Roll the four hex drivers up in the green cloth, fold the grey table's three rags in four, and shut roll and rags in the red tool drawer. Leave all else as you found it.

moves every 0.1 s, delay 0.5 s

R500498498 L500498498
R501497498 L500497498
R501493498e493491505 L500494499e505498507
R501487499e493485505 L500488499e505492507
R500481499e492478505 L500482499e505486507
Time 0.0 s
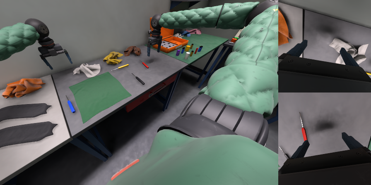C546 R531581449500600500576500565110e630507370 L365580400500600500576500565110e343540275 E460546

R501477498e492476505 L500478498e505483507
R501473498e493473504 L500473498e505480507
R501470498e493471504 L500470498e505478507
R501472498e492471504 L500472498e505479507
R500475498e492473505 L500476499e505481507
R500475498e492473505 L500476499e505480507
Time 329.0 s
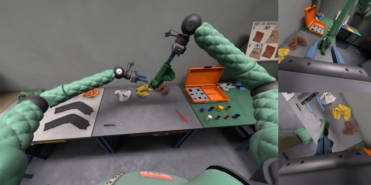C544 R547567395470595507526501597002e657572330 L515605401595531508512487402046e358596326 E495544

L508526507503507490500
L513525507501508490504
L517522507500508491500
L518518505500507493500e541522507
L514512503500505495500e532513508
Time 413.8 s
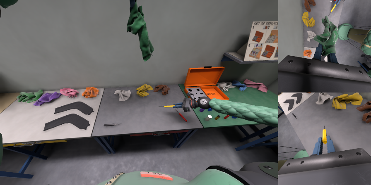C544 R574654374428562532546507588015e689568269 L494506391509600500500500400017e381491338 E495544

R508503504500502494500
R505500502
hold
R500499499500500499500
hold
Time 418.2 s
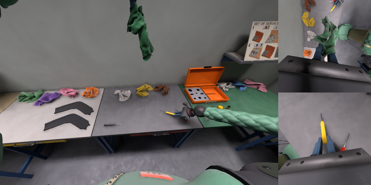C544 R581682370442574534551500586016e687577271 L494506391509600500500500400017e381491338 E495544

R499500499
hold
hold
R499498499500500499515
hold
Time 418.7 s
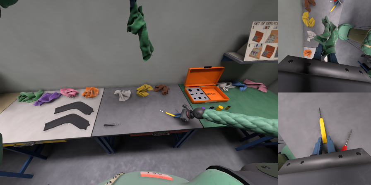C544 R582687369442574534550500586016e687580271 L494506391509600500500500400017e381491338 E495544

hold
hold
hold
hold
hold
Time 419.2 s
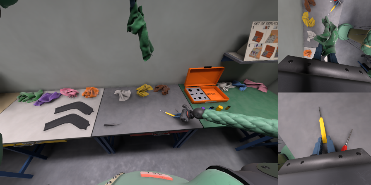C544 R582687369442574534550500586023e687580271 L494506391509600500500500400017e381491338 E495544

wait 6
R499494499 L499501499
R499488499 L500504499
R499478499 L502510499
R498470498500500501500 L503516499
R496461499502499503500 L504523499
R493457501504498507500 L505526500e505513509
R487455505505497510500 L506528500e506513509
R480457508506496512500 L506527500e507514510
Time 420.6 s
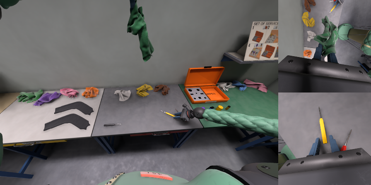C544 R582684370442574534550500586031e687577270 L495508392509600500500500400017e381492339 E495544

R474456511507495513500 L506529500e507517511
R472457512507496513500 L506528501e507516510
R471459511507496513500 L506527501e507517510
R472460510507496514500 L506525500e507515509
R476461508507496514500 L505524499e507514509
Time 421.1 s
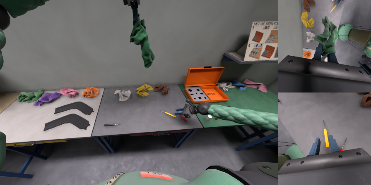C544 R579665371434566535548501588031e690569268 L498521392509600500500500400017e381498342 E495544

R479463507506497514500 L505523499e508514509
R482464506506498514500 L504521499e508514509
R482465506506498515500e491540495 L504521499e508514508
R484465506506499515500e487551491 L504520500e508513508
R484467505506499515500e482561488 L504520500e509513508
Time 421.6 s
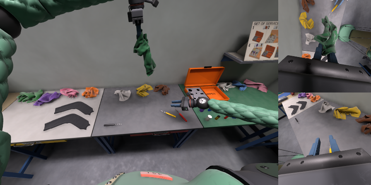C544 R565644377418544537541500591031e688574268 L502535393509600500500500400017e382504344 E495544

R486468504506498515500e479562488 L504518500
R487469503506498515500e473566490 L504518499
R489472503505499513500e471563491 L503515500
R491477502505499511500e470557493 L502512500
R494484501504499509500e474545496 L501508499
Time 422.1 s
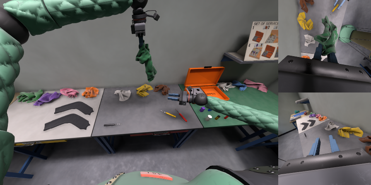C544 R557627381409519537538500593031e684592264 L504547394509600500500500400017e383509347 E495544

R496490500502500506500e481531499 L500504499
R497494499e488518501
Re493509503
L499498498
hold
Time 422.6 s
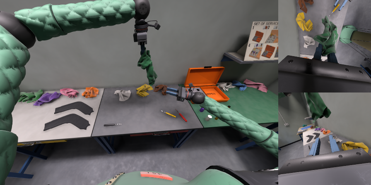C544 R551614383406495535535500594031e673618258 L506556395509600500500500400017e384513348 E495544

hold
hold
hold
hold
hold
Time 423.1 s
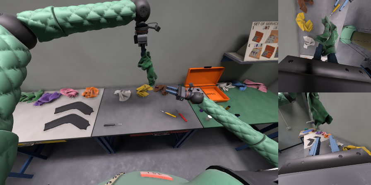C544 R551612383407491535535500594031e670622257 L507557395509600500500500400017e384513349 E495544

hold
R497499498501499501500
R495500498501499502500e485521502
R490502498501499505500e474536500
R486503498502498507500e464546498
R483503497503497509500e459547500
R481503497503497510503e458543501
R481502497503497510500e454544501
R482500497503497510500e449545500
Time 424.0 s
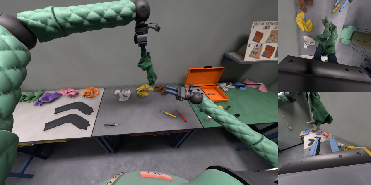C544 R550612383407489534534500594031e666629256 L507557395509600500500500400017e384513349 E495544

R482500497503497510500
R483499498503497510500
R484498498503497511500
R485497498503497511500e453529504
R486497498503497510503e453527504
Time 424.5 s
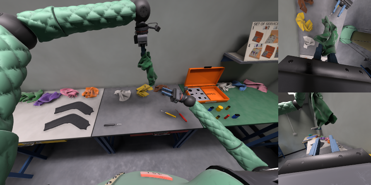C544 R541614382408472529530501596034e644652254 L507557395509600500500500400017e385513349 E495544

R485497498503497510500e450526505
R486497498503497511500e452522505
R487497498503497510500e451520505
R488495499502498506500e461514506
R488495499e472510506
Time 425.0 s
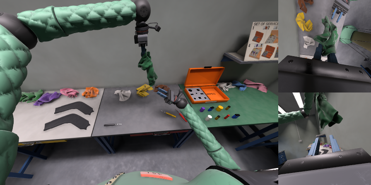C544 R534614382414455522524501597034e623666254 L507557395509600500500500400017e385513349 E495544

R488493500e484505508
R489491500e491502510
R489488501e495500512
R489486501e496499513
R489484501e497499514
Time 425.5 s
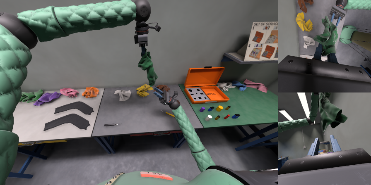C544 R527613382421441516520500598037e603675254 L507557395509600500500500400017e386513349 E495544

R490483500e498499514
R492483500e498499514
R493484501e499498513
R495488501e499498512
R496492499e498499509
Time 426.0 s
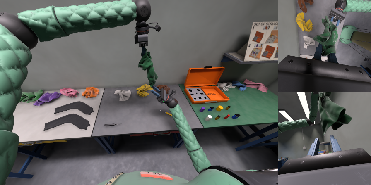C544 R522608383421441516520500598037e601675257 L508557395509600500500500400017e386513349 E495544

Re498500506
hold
R499498499
hold
hold
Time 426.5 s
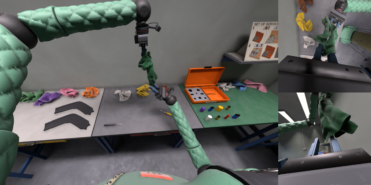C544 R519602384421441516520500598037e601675261 L508557395509600500500500400017e386513349 E495544

hold
R499499499500500500482
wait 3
R499498498500500500491
R499498498500500500491
R499499499500500500495
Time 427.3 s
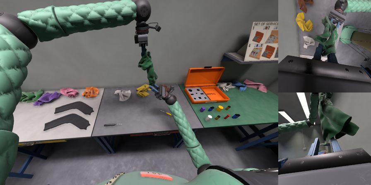C544 R519601384421441516520501598033e601675261 L508557395509600500500500400017e386513349 E495544

R499499499
hold
hold
hold
hold
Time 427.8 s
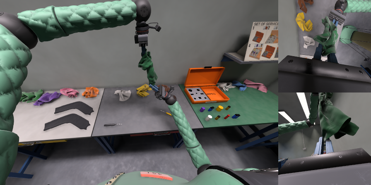C544 R519601383421441516520501598002e601675261 L508557395509600500500500400017e386513349 E495544

hold
hold
hold
hold
hold
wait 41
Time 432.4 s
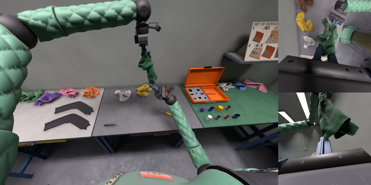C544 R519601383421441516520501598002e601675261 L508557395509600500500500400017e386513349 E495544

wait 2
R503498499500500499500 L498500498500500499500
R508497499500500498500 L496503498500500497500
R517496499500500495500e524490506 L493508498500500494500
R524494499499500493500e536485507 L491512498500500492500
R530492501498500491500e545480508 L490516498500500490500
R532490501498500490500 L489517498500500489500
R532488501498500489500 L490519498500500488500
R529487501498500488500 L492520498500500488500
R525487501498500488500e547468511 L496519498500500488500
R522486501498500487500e548464512 L499518498500500487500
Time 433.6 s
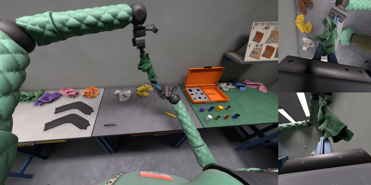C544 R527600384417448517520501598002e615669262 L505561394517599500500500400017e378520347 E495544

R521485501497500486500e549458514 L501519499500500487500
R520483502497501485500 L501520499500500486500
R519481503497501484500 L501520499500500486500
R518479503497500483500 L501520498500500486500e487535491
R516477503497500483500 L501519498500500486500
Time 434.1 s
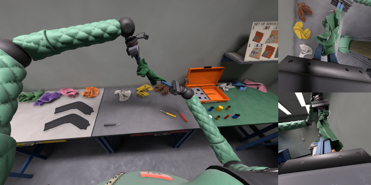C544 R542595385408466519520500598002e640653264 L502572394537593500500500400017e366536343 E495544

R514477503497501483500 L501519499500500486500
R510479502496501483500 L501520499500500486500
R508479502496500483500 L501519499500500486500
R505480502497500483500 L501519499500500486500
R502481502497501484500 L502520499500500486500
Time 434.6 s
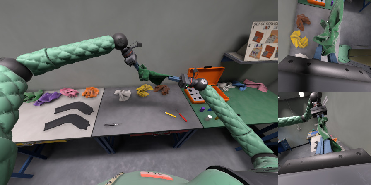C544 R552587387402494521521500598002e665626270 L503583394558581499499500400017e358553337 E495544

R500482501497501484500 L505519499500500486500e500538492
R500482500497500483500e504468528 L508519499500500485500e503539493
R499483501496500483500 L510519500500499485500e507542493
R499482501496501483500 L512518500500499486500
R497483500496501484500 L514520499500500486500
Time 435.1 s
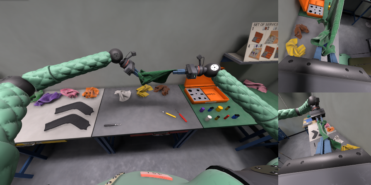C544 R557577389405524521521500598002e678599279 L504594394576565499499500400017e353573331 E495544

R496482500497501484500 L515519499500500486500
R494485501497500485500 L513517500500500488500
R494486500497500486500 L511515500500500489500
R495489499498500491500 L508510499500500492500
R497492499499501494500 L505507499501500495500
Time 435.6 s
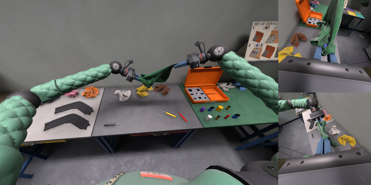C544 R557568390417552519523500597002e679584291 L510603395590544499499499400017e355591326 E495544

R498495498 L502501498501500498500
hold
hold
hold
L498500499
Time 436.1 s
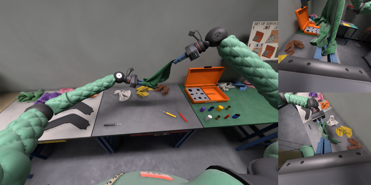C544 R555562391430570517523500597002e674580303 L516611395596526499499499400017e361608321 E495544

hold
hold
hold
hold
hold
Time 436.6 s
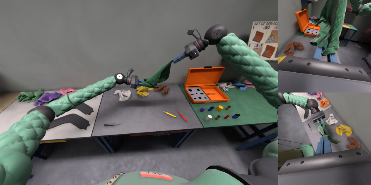C544 R554562391431571517524500597002e674580304 L517611395597525499499500400017e361609321 E495544

hold
hold
hold
hold
hold
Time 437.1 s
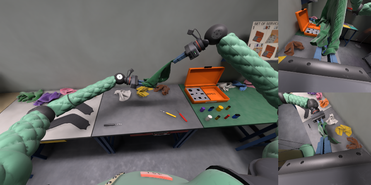C544 R554562391431571517524500597002e674580304 L517612395597525499499500400017e361609321 E495544

hold
hold
hold
hold
hold
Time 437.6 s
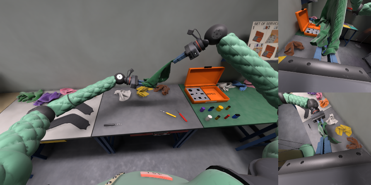C544 R554562391431571517524500597002e674580304 L516612395597525499499500400017e361609321 E495544

L501499498500500499500
L504500498500500498500
L509502498500500495500e514515500
L513503498500500492500
L516504498500500490500
L519506498500500488500
L520505499500500488500
L521506498500500487500
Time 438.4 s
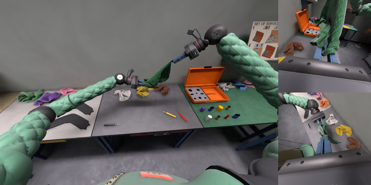C544 R554562391431571517524500597002e674580304 L518612395597523499499500400017e363612321 E495544

L518504498500500489500
L515504497500499490500e530530491
L510502498500499493500
L506501498500500495522
L502499499
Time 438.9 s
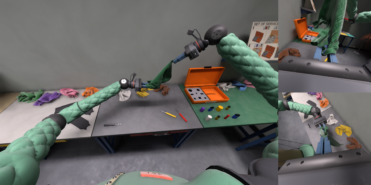C544 R554562391431571517524500597002e674580304 L527615395600505499499499400017e376631316 E495544

hold
hold
hold
hold
hold
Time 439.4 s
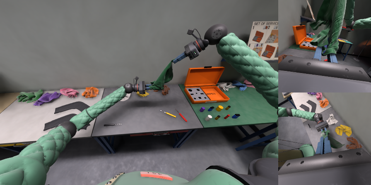C544 R554562391431571517524500597002e673580304 L533617395600491499499499400017e385640312 E495544

hold
hold
hold
L499499499
L498501499
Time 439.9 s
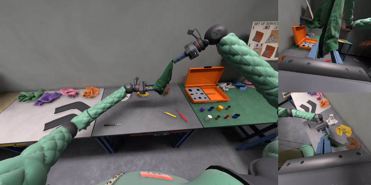C544 R554562391431571517524500597002e673580304 L534617395600491499499499400039e385640312 E495544

L496503499500500501503
L494507499
L491511500501500502505
L489516500501500502500
L487518500500500503503
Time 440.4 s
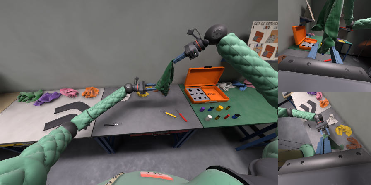C544 R554562391431571517524500597002e673580304 L534618395600491499499500400039e385640312 E495544

L487520499500500503500e496500497
L487519500500500503500
L488517500500500503500
L490515500500500503500
L492510500
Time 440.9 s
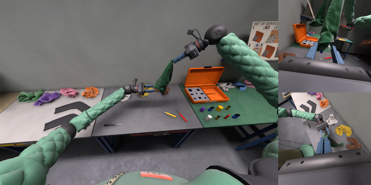C544 R554562391431571517524500597002e673580304 L530624395600494499499500400047e383641309 E495544

L495505499500500501503
hold
L499499499
L499499499
hold
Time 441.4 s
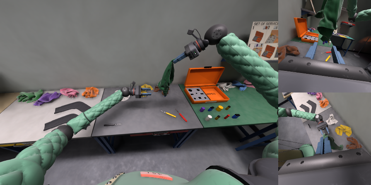C544 R554562391431571517524500597002e674580304 L524633396600500499499500400047e379641307 E495544

hold
hold
hold
hold
hold
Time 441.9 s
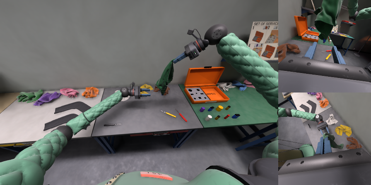C544 R554562391431571517524500597002e673580304 L524634396600500499499500400050e379641307 E495544

hold
hold
hold
hold
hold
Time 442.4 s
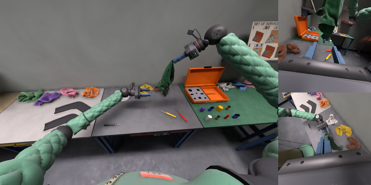C544 R554562391431571517524500597002e673580304 L524634396600500499499500400050e379641307 E495544

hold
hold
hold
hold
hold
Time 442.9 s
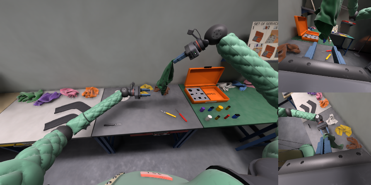C544 R554562391431571517524500597002e673580304 L524634396600500499499500400050e379641307 E495544

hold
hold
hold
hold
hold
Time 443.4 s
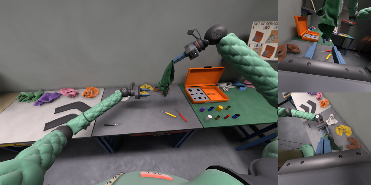C544 R554562391431571517524500597002e673580304 L524634396600500499499500400050e379641307 E495544

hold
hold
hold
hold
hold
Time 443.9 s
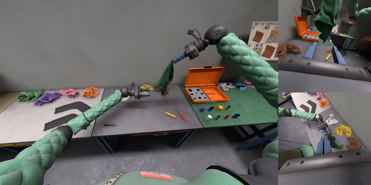C544 R554562391431571517524500597002e673580304 L524634396600500499499500400050e379641307 E495544

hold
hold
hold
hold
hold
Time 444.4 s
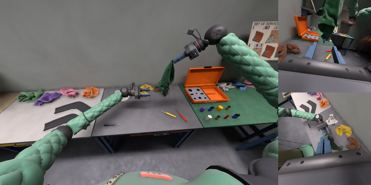C544 R554562391431571517524500597002e673580304 L524634396600500499499500400050e379641307 E495544

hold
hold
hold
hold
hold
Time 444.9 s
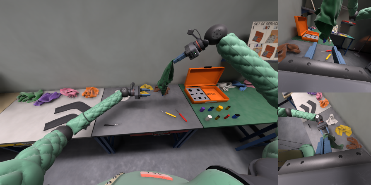C544 R554562391431571517524500597002e673580304 L524634396600500499499500400050e379641307 E495544

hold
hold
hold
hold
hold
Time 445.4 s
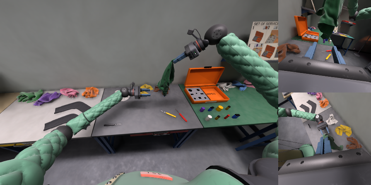C544 R554562391431571517524500597002e673580304 L524634396600500499499500400050e379641307 E495544

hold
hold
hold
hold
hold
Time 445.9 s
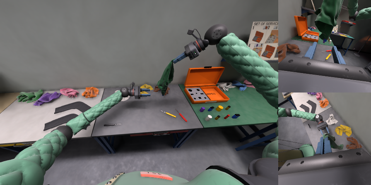C544 R554562391431571517524500597002e673580304 L524634396600500499499500400050e379641307 E495544

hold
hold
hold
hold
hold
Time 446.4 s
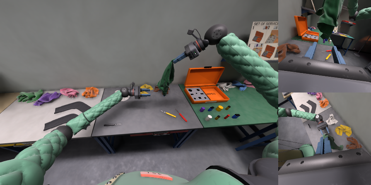C544 R554562391431571517524500597002e673580304 L524634396600500499499500400050e379641307 E495544

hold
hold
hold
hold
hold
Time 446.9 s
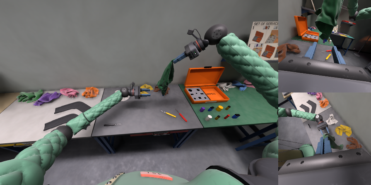C544 R554562391431571517524500597002e673580304 L524634396600500499499500400050e379641307 E495544

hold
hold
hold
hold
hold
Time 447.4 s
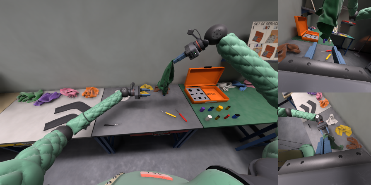C544 R554562391431571517524500597002e673580304 L524634396600500499499500400050e379641307 E495544

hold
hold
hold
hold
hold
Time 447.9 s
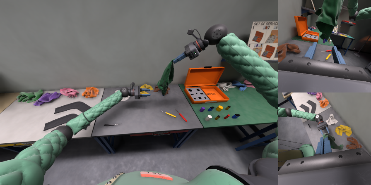C544 R554562391431571517524500597002e673580304 L524634396600500499499500400050e379641307 E495544

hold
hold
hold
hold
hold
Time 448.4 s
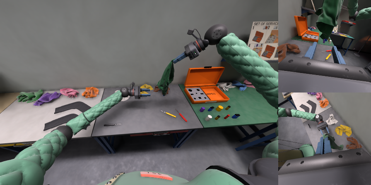C544 R554562391431571517524500597002e673580304 L524634396600500499499500400050e379641307 E495544

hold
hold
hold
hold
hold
